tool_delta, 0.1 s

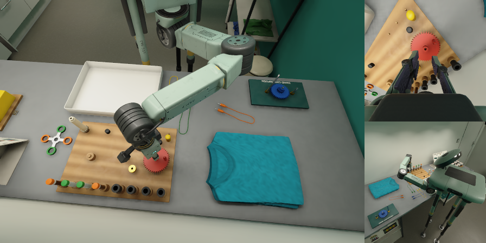R -107 582 162, 0 100 0, 65 1 -76, 31. Base. Camera 720, 0 90 44, 100 0 0

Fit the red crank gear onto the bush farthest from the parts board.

R502500531500499500500 B500500500
